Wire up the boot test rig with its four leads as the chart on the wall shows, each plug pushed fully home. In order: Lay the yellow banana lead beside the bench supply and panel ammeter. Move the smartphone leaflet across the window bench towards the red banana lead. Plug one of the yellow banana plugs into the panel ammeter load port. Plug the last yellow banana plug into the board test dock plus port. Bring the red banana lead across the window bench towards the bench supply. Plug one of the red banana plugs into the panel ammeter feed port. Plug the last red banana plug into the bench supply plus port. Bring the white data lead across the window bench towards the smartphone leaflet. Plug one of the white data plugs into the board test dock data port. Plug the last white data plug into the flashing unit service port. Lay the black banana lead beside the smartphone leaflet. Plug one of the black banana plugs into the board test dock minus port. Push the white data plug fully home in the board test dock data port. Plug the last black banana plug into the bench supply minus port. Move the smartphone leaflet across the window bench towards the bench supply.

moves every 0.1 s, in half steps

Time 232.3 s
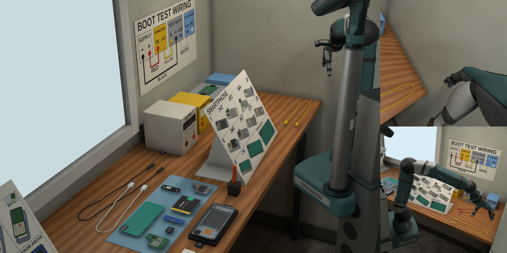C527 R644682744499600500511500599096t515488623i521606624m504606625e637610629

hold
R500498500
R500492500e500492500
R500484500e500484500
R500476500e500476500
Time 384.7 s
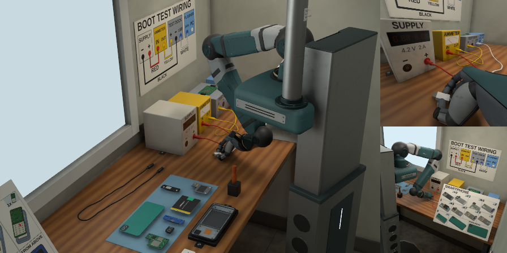C527 R519733651432573500497498600004t518533606i518560608m506544567e520628663

R500504500
hold
R500500500t500502499i501496498
R499482502t501507497i502491495
R502458505500502500500t501513494i503486492m500501499
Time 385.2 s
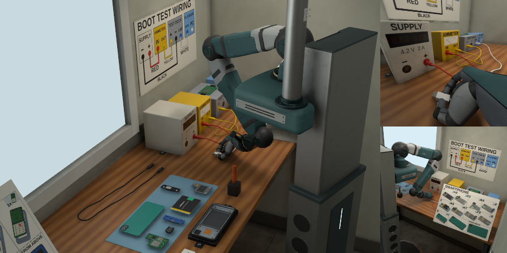C527 R519732651431572500499498600004t518533606i518560608m506544567e520628663

R503440520500506500500m500501498
R508434536498510499500t501514493i503485491m500500497
R510432555499516497500t501515492i503484491m500500497
R514434568500518496500m500501498
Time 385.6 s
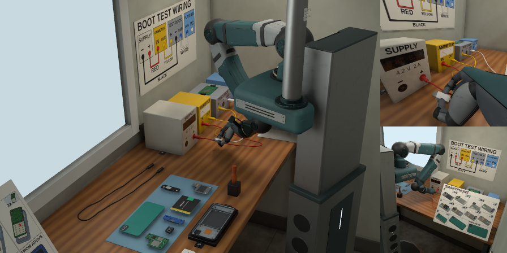C527 R520719658432573505506499600004t518533606i518559608m506544564e523613669

R514448580500518496500
R514462589500518496500
R513480595498516495500
R513490600499516493500i502484490
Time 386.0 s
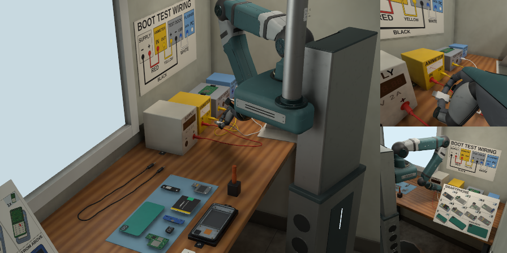C527 R523710676435575513518499598004t518533606i520559608m506545563e534595675

R517496601499516493500t501516492i502483489
R524498601499516493500
R530500597498516495500t502516491
R535500596498516495500
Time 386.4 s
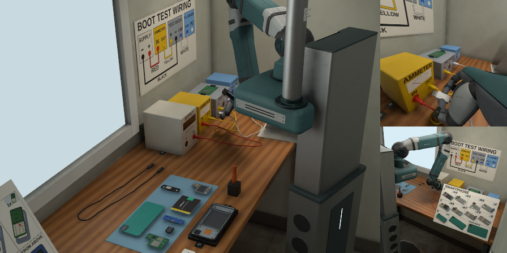C527 R527710696440578519528499596004t518533606i519559608m506545563e544586679

R538500595498514495500
R540498596499514493500
R540498596498512495500
R537500597498510495500
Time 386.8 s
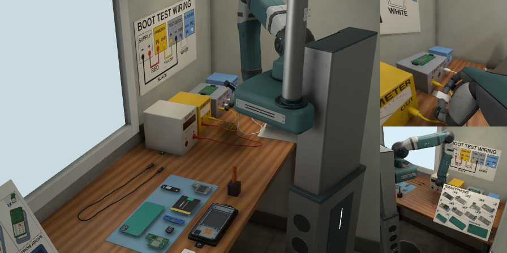C527 R534710716445580523537499593004t518533606i519559608m506545563e553583681

R532500598497508494500
R529498599497506494500
R526498600498506495500
R526498600498506495500
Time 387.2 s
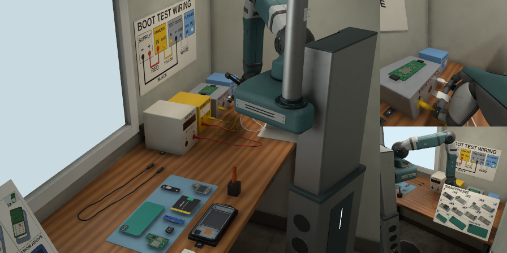C527 R539710736449583524542499591004t518533606i519559608m506545563e560582682

R529500599498506495500
R532498598498506495500
R535500596497504494500
R536502594497504494500
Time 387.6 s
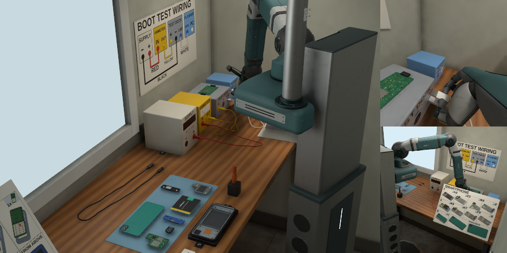C527 R545711756453585524545500589004t518533606i519559608m506545563e564586684

R537514592497506496500
R537528589497506496500
R530544579
R525554568499502497500
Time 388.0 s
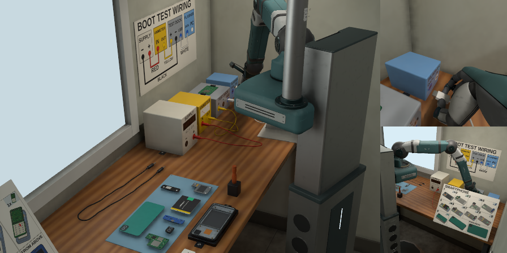C527 R551715773455586523547501588004t518533606i519559608m506545563e568598687

R520556551499502497500
R516546538
R511528522
hold
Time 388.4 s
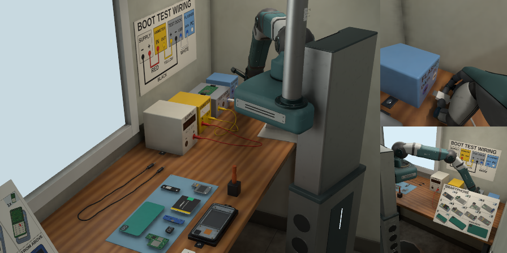C527 R554725783457587523548501588004t518533606i519559608m506545563e570613688

hold
R501500498
R497500501
R487502507501504507500
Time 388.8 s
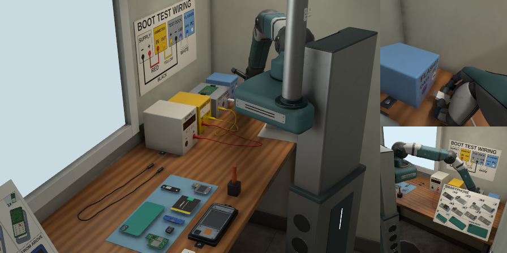C527 R554725783457587523548501587004t518533606i519559608m506545563e570613688

R476504512501508512500
R478504511499508511500
R487500507
R492500503500500500500
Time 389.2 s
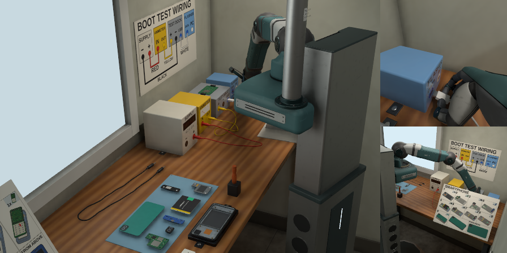C527 R551726785453584525552504585004t518533606i519559608m506545563e569616687

R492498503
Rt503516492
R496498503500500500500
hold
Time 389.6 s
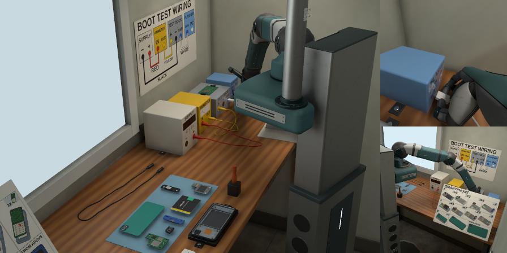C527 R550726785453585524551504586004t518533606i519559608m506545563e568617687

R497494501
R495492502
R493492501
R493494501
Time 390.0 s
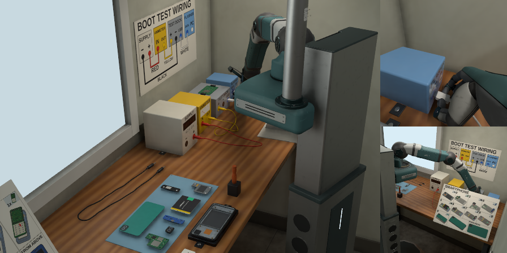C527 R549725786452584524551504586004t518533606i519559608m506545563e568616687

hold
hold
hold
R492496503501498498500
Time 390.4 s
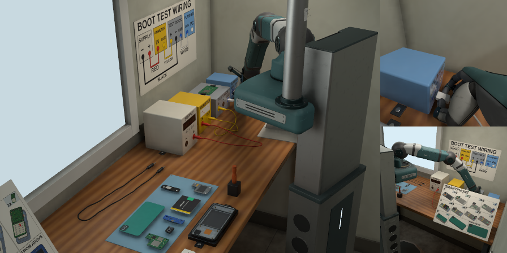C527 R549725786452584524551504586004t518533606i519559608m506545563e568616687

R486494504
R483494507500498500500
R482494509500498500500
hold
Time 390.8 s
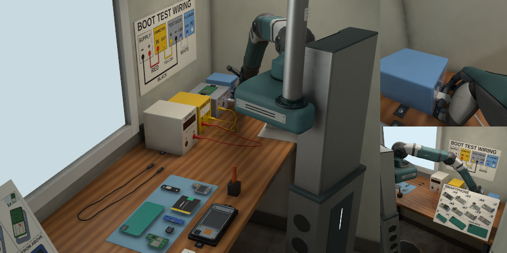C527 R548725786452585524551505586004t517534606i519559609m506545563e567617687

hold
R491494504
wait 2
R496498500
R501500498t503512495i502486491
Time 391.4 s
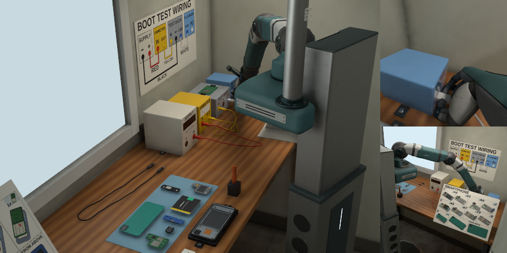C527 R548724786452584524551505586004t517534606i519559609m506545563e567617687

Rt501504498i501495497
R498498499t499499500i498501500
R498498499t499497500i494503500
R501500498500500500500t499495500i498504500
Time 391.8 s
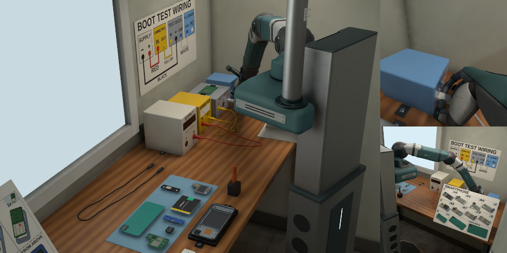C527 R547724786452585524550504586007t517532606i519562609m506545563e567616687

R503502499t500493501i498507499m500499505
Rt500497500i497506498m500500506
R502500501t501499500i499503499m500500506
R503496499i500499500m500500506
